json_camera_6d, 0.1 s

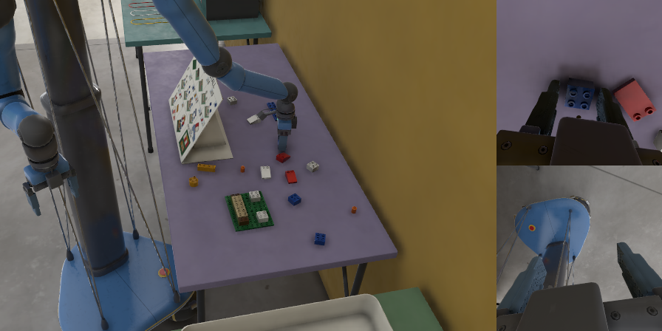R -497 90 1320, -4 76 65, -75 41 -53, 94. L 129 -87 1946, -4 76 65, -3 65 -76, 49. Base. Camera 1969, 4 -76 -65
{"right": {"position": [-0.497, 0.090, 1.320], "rotation": [0.664, 0.505, -0.551, -0.747, 0.407, -0.526], "gripper": 0.094}, "left": {"position": [0.129, -0.087, 1.946], "rotation": [0.999, 0.047, 0.007, -0.025, 0.647, -0.762], "gripper": 0.049}, "base": [0.000, 0.000, 0.000]}

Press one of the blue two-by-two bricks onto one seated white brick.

{"right": {"position": [-0.497, 0.090, 1.319], "rotation": [0.664, 0.505, -0.551, -0.747, 0.407, -0.526], "gripper": 0.094}, "left": {"position": [0.129, -0.087, 1.946], "rotation": [0.999, 0.046, 0.006, -0.025, 0.647, -0.762], "gripper": 0.009}, "base": [0.000, 0.000, 0.000]}
